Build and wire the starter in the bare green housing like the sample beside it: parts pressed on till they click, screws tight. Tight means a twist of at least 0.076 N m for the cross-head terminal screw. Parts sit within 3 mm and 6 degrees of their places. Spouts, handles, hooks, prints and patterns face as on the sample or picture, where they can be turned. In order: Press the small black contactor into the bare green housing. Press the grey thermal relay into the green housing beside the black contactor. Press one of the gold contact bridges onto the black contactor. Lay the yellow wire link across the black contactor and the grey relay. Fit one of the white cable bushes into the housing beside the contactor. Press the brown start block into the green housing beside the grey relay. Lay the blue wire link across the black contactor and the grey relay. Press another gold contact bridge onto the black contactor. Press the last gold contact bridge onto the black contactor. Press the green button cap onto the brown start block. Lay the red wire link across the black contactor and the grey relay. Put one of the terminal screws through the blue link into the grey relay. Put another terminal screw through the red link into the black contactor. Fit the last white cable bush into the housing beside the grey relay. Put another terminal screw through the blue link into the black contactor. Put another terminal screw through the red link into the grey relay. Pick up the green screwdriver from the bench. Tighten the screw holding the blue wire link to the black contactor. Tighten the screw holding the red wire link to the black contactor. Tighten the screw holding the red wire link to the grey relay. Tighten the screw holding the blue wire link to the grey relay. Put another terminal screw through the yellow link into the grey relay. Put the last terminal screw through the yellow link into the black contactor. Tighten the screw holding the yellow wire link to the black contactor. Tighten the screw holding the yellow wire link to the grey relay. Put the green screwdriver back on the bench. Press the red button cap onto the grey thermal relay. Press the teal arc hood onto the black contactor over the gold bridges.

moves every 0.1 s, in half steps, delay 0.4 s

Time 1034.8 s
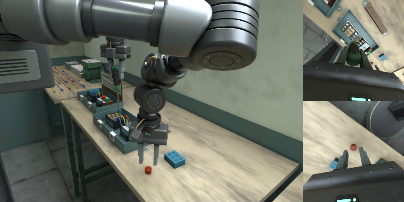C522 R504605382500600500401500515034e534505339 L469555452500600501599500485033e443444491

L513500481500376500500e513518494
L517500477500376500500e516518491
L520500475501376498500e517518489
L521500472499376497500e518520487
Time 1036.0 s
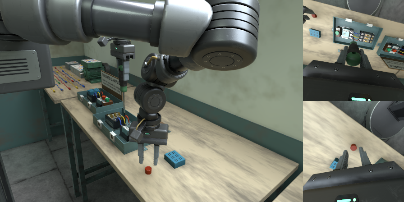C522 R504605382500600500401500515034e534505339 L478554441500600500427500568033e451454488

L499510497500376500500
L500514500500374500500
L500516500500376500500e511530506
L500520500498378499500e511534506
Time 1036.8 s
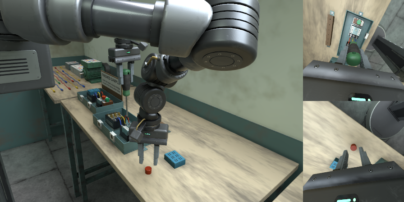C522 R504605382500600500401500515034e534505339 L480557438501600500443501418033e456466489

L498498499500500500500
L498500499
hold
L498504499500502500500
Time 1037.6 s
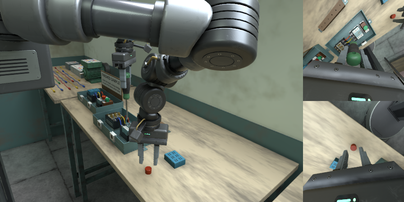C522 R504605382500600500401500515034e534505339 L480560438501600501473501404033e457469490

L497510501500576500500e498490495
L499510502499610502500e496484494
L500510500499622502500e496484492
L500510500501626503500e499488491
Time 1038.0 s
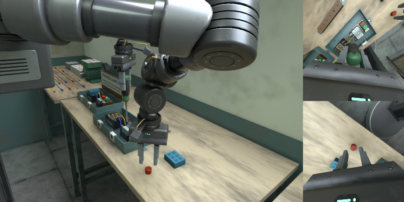C522 R504605382500600500401500515034e534505339 L480562438501600501462501407033e457470489

L500510500501628503500e498484489
L500510500499628502500e497484490
L500510500499628502500e498484489
L498510499499628502500e499486487
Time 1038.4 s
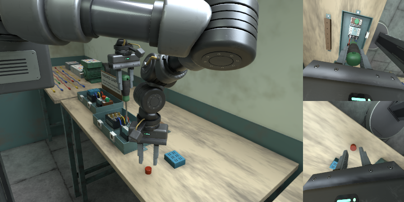C522 R504605382500600500401500515034e534505339 L480562438501600500408501461033e456466488

L498510499499628502500e497484486
L498510499499628502500e497484484
L498510499499628502500e498486482
L498510499499628502500e498484478
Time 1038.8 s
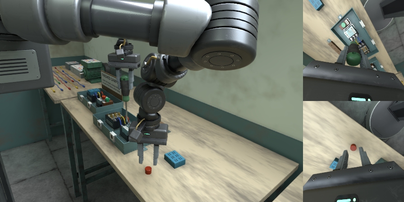C522 R504605382500600500401500515034e534505339 L480562438501600500410501544033e455461486

L498510499499628502500
L498510499499628502500
L498510499501628503500
L498510499501628503500e503502491
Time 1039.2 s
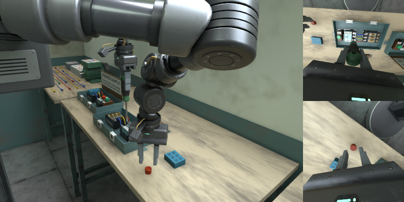C522 R504605382500600500401500515034e534505339 L480562438501600500475500597033e454457482

L498510499501628503500
L498510499499628504500e506512502
L497510501499628504500e504508501
L497512501499626502500e505512504
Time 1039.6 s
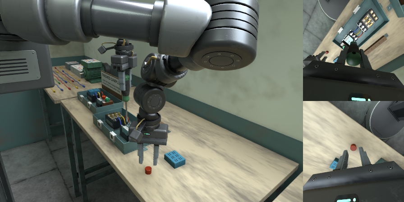C522 R504605382500600500401500515034e534505339 L480562437501600501557499582033e453453479

L497512501499628502500e504510501
L498512499501628503500e502504494
L500512500501628503500e504508501
L499512502501628503500e504508501
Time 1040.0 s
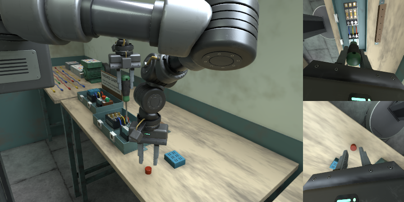C522 R504605382500600500401500515034e534505339 L480562438501600501600499510033e453453479

L499512502501628503500e502500494
L499506502499592502500
L499498502499528502500
L500492500499460502500
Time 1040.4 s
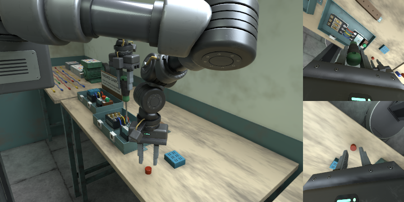C522 R504605382500600500401500515034e534505339 L480562437501600501572500431033e453453478

L500492500499412502500
L500496500500386500500
L497498501500380500500
L497500501500380500500e505518515
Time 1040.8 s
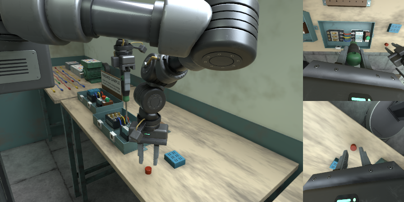C522 R504605382500600500401500515034e534505339 L480562438500600500551500414033e453452478

L500500500498378499500
L501500498501376498500
L501498498501378498500
L500498500500378500500
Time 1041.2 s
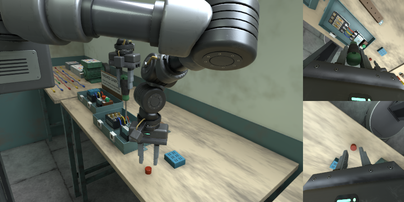C522 R504605382500600500401500515034e534505339 L479561438499600501597501476033e454456482

L499500502498376499500e504522517
L499500502498378499500
L499500502500378500500
L500498500500378500500
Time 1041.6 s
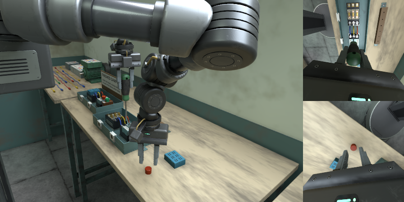C522 R504605382500600500401500515034e534505339 L480561437500600500583500556033e455461485

L500500500500378500500e504518508
L500500500500378500500e501506503
L498500499500378500500
L498498499500378500500
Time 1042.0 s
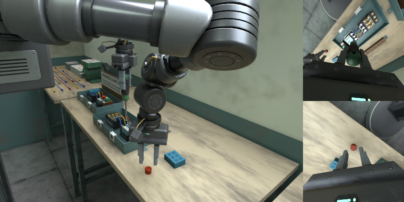C522 R504605382500600500401500515034e534505339 L480561438499600500514500599033e456465488

L498500499500378500500
L500500500500376500500e501506503
L500500500500378500500e499494497
L498498499500378500500
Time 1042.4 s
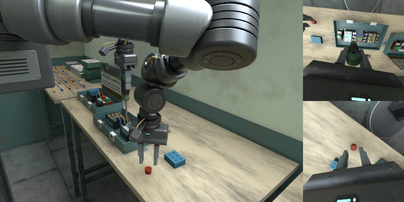C522 R504605382500600500401500515034e534505339 L480561438500600499436500577033e456468489

L498498499500378500500e500500500
L497500501500378500500e499492497
L499500502500378500500
L498500499500378500500e502506501
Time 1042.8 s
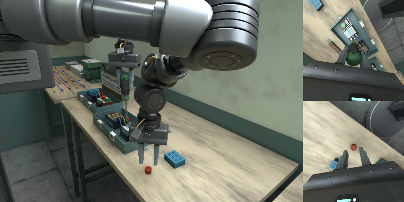C522 R504605382500600500401500515034e534505339 L480561438500600500400500504033e457469490

L501498498498376499500e499496497
L500504500501402498500
L498512499500448500500
L498516499500484500500
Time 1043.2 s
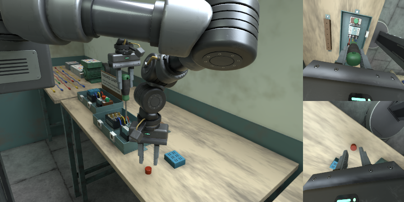C522 R504605382500600500401500515034e534505339 L479561438500600500430500428033e457470490

hold
hold
L499508502499548502500e499494497
L499508502500596500500e496482494
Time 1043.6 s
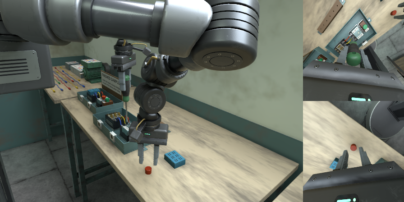C522 R504605382500600500401500515034e534505339 L480562438501600501468501405033e457470489

L499510502500624500500
L500510500500630500500
L500510500500630500500
L500510500499628502500e496480488
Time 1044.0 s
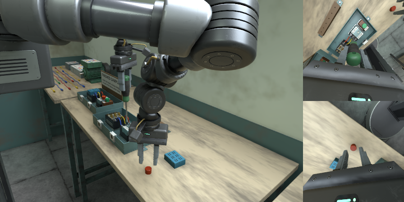C522 R504605382500600500401500515034e534505339 L480562438501600500442501418033e457468489

L501510498499628502500
L501510498499628502500
L499510497499628502500
L498510499499628502500
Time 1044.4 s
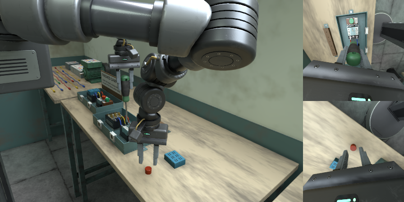C522 R504605382500600500401500515034e534505339 L480562438501600499400501491033e455464487

L498510499499630502500e497484484
L498510499499630502500e497480480
L498510499499630502500e496480477
L499510497499628502500e498484476
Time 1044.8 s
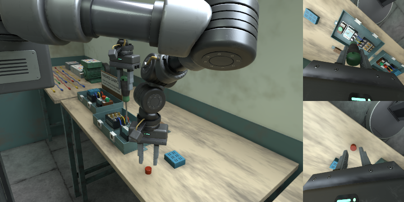C522 R504605382500600500401500515034e534505339 L480562438501600500428501570033e455459484

L499510497501628503500e500494483
L498510499500630504500e505504493
L497510501499630504500e504510501
L497510501499628504500e505510504
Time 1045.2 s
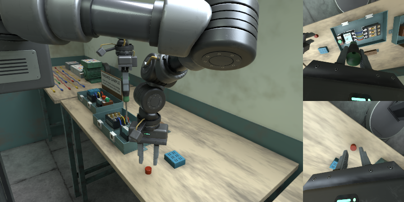C522 R504605382500600500401500515034e534505339 L480562438500600500506500600033e453454480

L497510501499628502500e503506497
L497510501501630503500e506512500
L497510501501630503500
L497510501501630503500e505512504
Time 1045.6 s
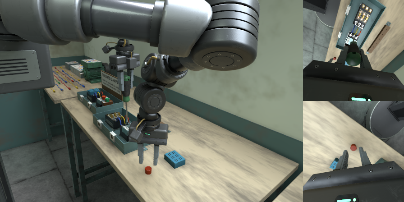C522 R504605382500600500401500515034e534505339 L480562438500600501580500560033e453454479

L497510501501630503500e503506497
L497510501501628503500e502498490
L499510502501630503500e499488480
L497508501501618503500e497486480
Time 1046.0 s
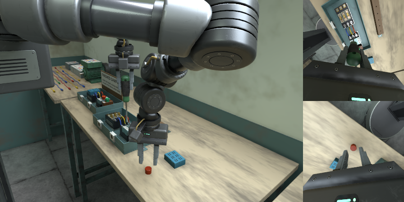C522 R504605382500600500401500515034e534505339 L480562437501600501597500478033e453454479

L499502502502562501500
L499494502499496502500
L499492502499434502500
L499492502500400500500
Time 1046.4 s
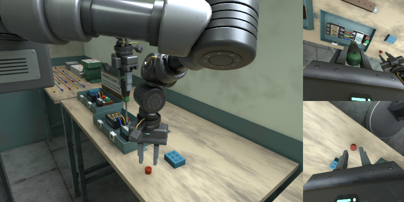C522 R504605382500600500401500515034e534505339 L480562437501600501549500413033e453452477

L498498499500384500500
L501498498500378500500
L501500498500378500500e507522515
L502500501501378498500
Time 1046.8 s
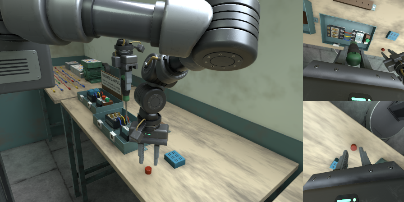C522 R504605382500600500401500515034e534505339 L480562438500600501572501430033e453452478

L499500502499380497500
L497498501498378499500e504520518
L497498501498380499500
L500498500500378500500
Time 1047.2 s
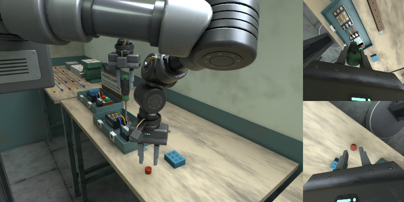C522 R504605382500600500401500515034e534505339 L480562438499600501600501506033e454457481

L501500498500380500500
L501500498500380500500
L500500500500378500500
L499500502500378500500e503520514
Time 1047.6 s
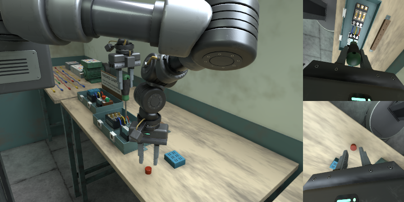C522 R504605382500600500401500515034e534505339 L480561438499600500563501578033e455461486

L497500501500378500500e501508509
L497500501500378500500
L498500499500378500500e502512507
L500500500500380500500
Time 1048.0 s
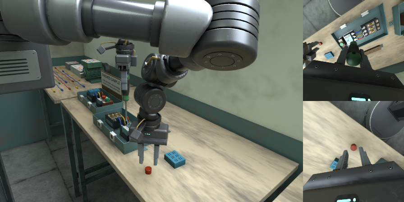C522 R504605382500600500401500515034e534505339 L480561438499600499486501599033e456466489

L500498500500380500500
L500498500500378500500e501504503
L498500499500380500500e499492497
L498498499500378500500
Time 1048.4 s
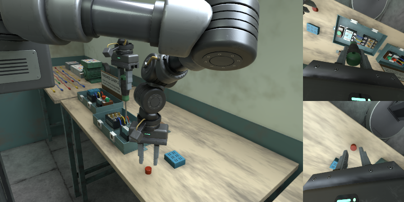C522 R504605382500600500401500515034e534505339 L480562438500600499418501557033e456469490

L498500499500378500500e500500500
L500500500500378500500e500492496
L500500500500378500500
L498500499500386500500
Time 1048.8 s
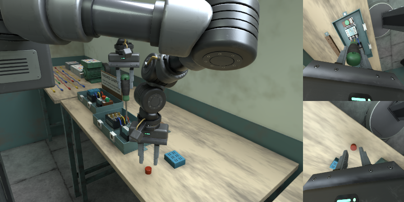C522 R504605382500600500401500515034e534505339 L479561438501600499403501477033e457470490

L498508499498424499500
L500514500501468498500
L500512500500494500500
L500512500
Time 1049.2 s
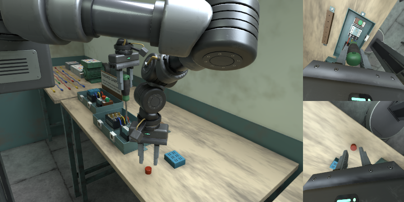C522 R504605382500600500401500515034e534505339 L479562438501600500450500413033e457471490

hold
hold
L499512502499548502500e499494497
L499512502500596500500e497488497
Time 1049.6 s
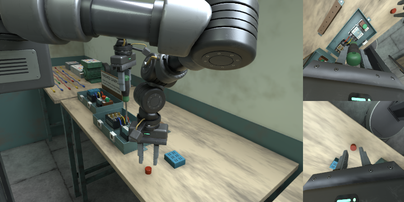C522 R504604382500600500401500515034e534505339 L479562438502600501463501407033e457472490

L497512501500624500500e496484494
L500512500500628500500e498488495
L500512500501628503500e498486493
L500512500499628502500e498486489
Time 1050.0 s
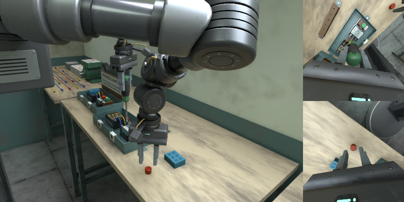C522 R504605382500600500401500515034e534505339 L480562438501600500439501421033e457470490

L500512500499630502500e498484489
L500512500499630502500e498484489
L499512497499628502500e499486487
L498512499499628502500e499486487
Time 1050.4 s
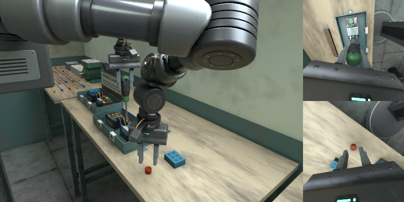C522 R504605382500600500401500515034e534505339 L480562438501600500400501494033e456466488

L498512499499628502500e499488487
L498512499499628502500e499488487
L499512497499628502500e499486480
L498512499499628502500e498484478
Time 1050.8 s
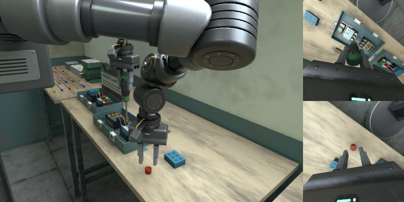C522 R504605382500600500401500515034e534505339 L480562438501600500431501572033e455461485

L498512499499628504500e498484476
L498512499499628504500
L498512499501628503500e504504489
L496512499501630503500
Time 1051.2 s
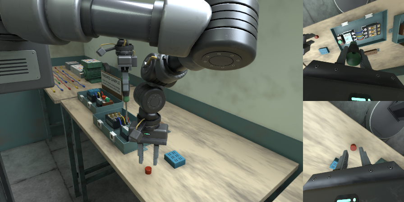C522 R504605382500600500401500515034e534505339 L480562438500600500509500600033e454457482

L497514501499630502500e506512500
L497514501499628504500e504508500
L497514501501626503500e506512500
L497514501501628503500e506512500
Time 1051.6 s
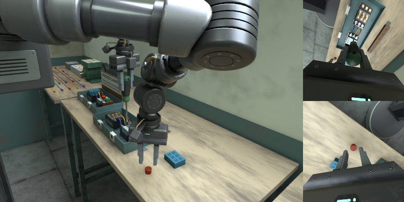C522 R504605382500600500401500515034e534505339 L480562437500600501581499559033e453454479

L497514501501628503500
L497514501501628503500e504510500
L497514501501628503500e503508499
L499512502501618503500
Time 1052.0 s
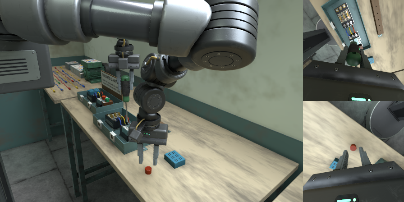C522 R504604382500600500401500515034e534505339 L480562437501600501597500477033e454454479

L499504502499562502500
L499496502499494502500
L499494502499430502500
L500494500499392502500
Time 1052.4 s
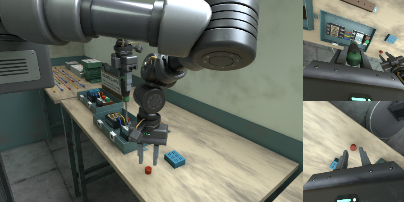C522 R504605382500600500401500515034e534505339 L480562437501600501548500412033e453453478

L498498499500376500500
L498500499501370498500
L500500500501370498500e507522515
L500500500498370499500
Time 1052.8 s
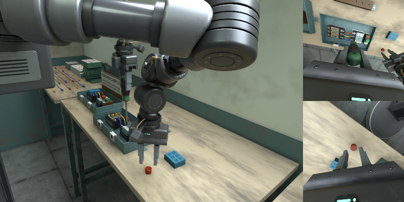C522 R504605382500600500401500515034e534505339 L480562438500600501573501432033e453455480

L500500500498370499500
L500500500498368499500
L500498500500370500500e504520512
L499500502500372500500
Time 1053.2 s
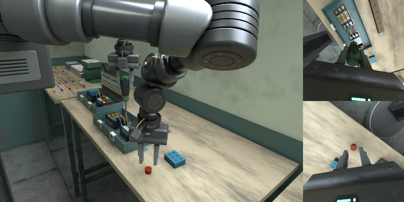C522 R504605382500600500401500515034e534505339 L480562438499600501599501513033e455460484

L500498500500370500500
L498500499500370500500e504518512
L500500500500370500500e502510507
L497500501500370500500
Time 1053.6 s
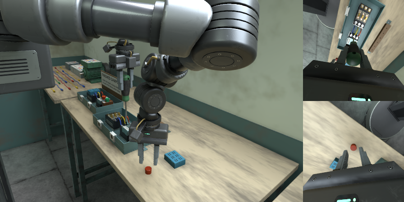C522 R504605382500600500401500515034e534505339 L480562438499600500552501586033e456465487

L498500499500368500500
L498498499500370500500
L500500500500370500500e501504503
L500500500500372500500e498490499
